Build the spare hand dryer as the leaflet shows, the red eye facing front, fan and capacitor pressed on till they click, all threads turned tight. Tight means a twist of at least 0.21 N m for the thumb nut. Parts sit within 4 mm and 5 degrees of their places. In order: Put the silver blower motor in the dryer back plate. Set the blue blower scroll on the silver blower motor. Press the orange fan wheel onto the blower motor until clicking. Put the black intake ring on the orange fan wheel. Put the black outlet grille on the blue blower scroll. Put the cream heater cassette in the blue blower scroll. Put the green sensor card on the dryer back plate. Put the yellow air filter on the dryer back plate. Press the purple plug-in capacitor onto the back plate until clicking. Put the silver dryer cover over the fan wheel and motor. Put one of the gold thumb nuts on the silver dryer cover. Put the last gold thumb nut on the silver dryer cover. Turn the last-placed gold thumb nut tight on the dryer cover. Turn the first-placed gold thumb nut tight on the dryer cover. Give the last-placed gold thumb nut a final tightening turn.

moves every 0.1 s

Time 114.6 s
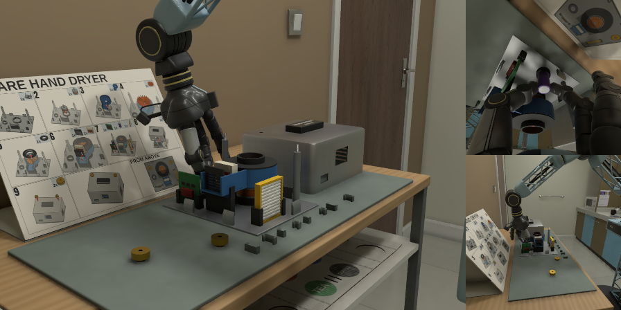C513 R487565491527596501509496600018t500479674i530599675m500521677r470595676e538430427

R501510500
R501511500
R501512500
hold
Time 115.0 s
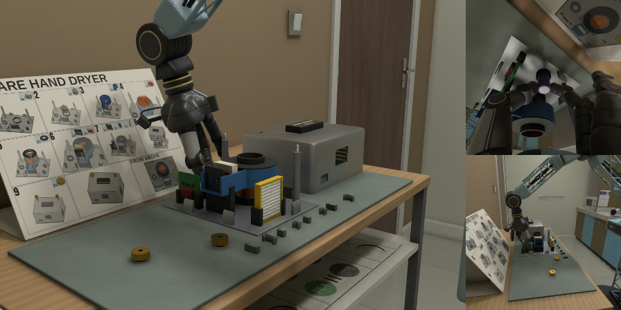C513 R487566491527596501509496600018t500480674i530599675m500521677r470595676e537431428

hold
R500505500500500500500
R500502500
R500500500
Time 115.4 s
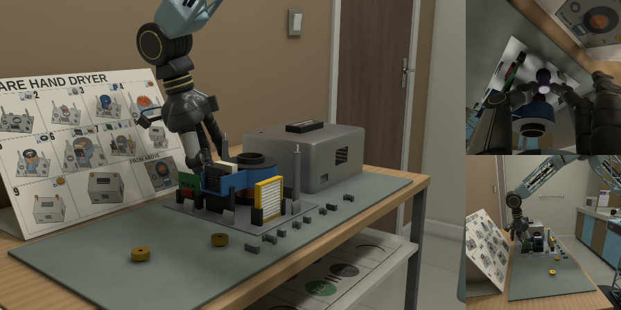C513 R487566491527596501509496599018t500480674i530599675m500521677r470595676e537430427

R500498500
R500497500
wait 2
Rt500519492m500470486
Rt500501500m500499500
Rt500499500m500500501
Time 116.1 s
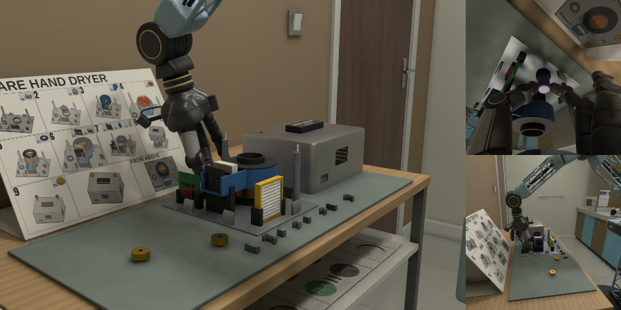C513 R487566491527596501509496599020t500479675i530599675m500522678r470595676e538430427

Rm500500499
Rt500500499m500499499
Rt500500499m500500499
Rt500497499m500503499
Rt500496499
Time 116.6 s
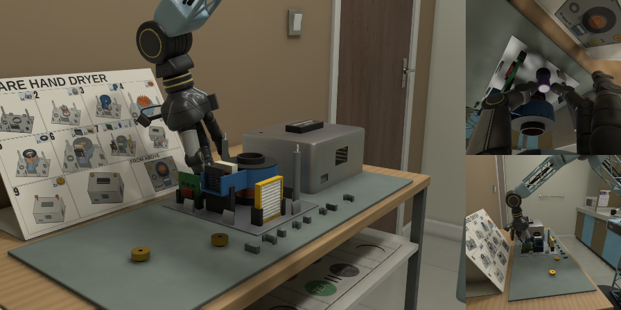C513 R487565491527596501509496600026t500476674i530599675m500525677r470595676e538430427

hold
Rt500497501i500511494m500502501r500512494
R500499500t500497501i500515491r500517491
R500496500t500497502i500513492r500517490
